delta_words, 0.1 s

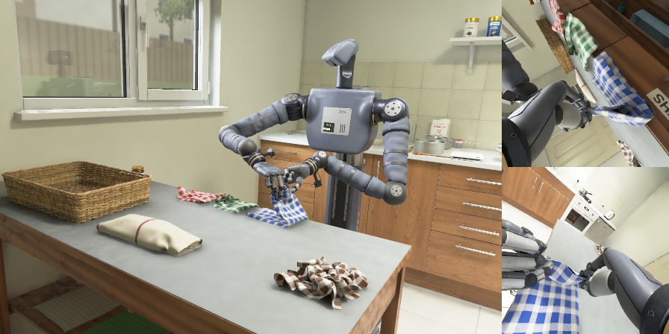R 112 375 1292, 21 94 -25, 61 -33 -72, 0, tips 12 37 125, 24 46 124, 7 53 127, -10 43 56, -22 42 51. L 163 373 1368, -17 34 -92, 96 -16 -24, 0, tips 13 -40 125, 23 -51 125, 7 -51 127, -10 -43 56, -22 -42 51. Base. Camera 463, 1 21 98, 100 -4 0

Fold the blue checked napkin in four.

R left 14 down 15 away 10 tipnear 2 cw 1 tipright 2t509542478i493483491m497478487r500500500l500500500 L left 14 down 15 away 9 tipnear 3 tipright 5t507458477i496519490m496522486r500500500l501501500
